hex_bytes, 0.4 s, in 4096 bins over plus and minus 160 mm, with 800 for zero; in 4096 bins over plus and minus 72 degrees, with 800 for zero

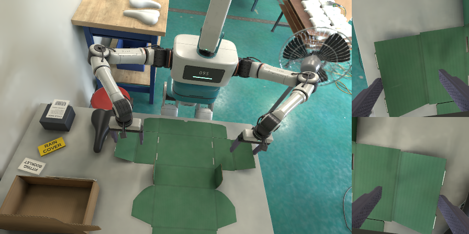R -114 925 494, 4 100 0, -100 4 4, 112. L 460 924 475, -4 100 0, -100 -4 4, 112. Base. Camera 1781, 10 81 57, 99 -12 0

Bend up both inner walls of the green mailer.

8027686CC8008008002437FF8A26D680080080023A800800800
